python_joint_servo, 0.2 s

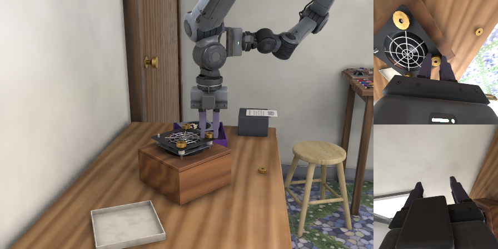R joints 20 43 -75 116 51 -18 117, 505 -100 345, 95 33 0, 0 0 -100, 70. L joints 82 46 -119 101 -56 -12 -118, 416 271 152, 0 0 -100, -99 -15 0, 23. Torso joints 609. Base. Camera 219 1211 508, 25 -91 -33, -97 -26 -2
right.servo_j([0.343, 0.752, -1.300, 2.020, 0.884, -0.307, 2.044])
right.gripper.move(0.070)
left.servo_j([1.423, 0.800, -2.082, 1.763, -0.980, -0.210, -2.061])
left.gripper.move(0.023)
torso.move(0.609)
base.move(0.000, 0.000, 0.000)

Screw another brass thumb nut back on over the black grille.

right.servo_j([0.344, 0.751, -1.300, 2.020, 0.883, -0.307, 2.044])
left.servo_j([1.468, 0.780, -2.148, 1.765, -0.944, -0.188, -2.514])
left.gripper.move(0.000)
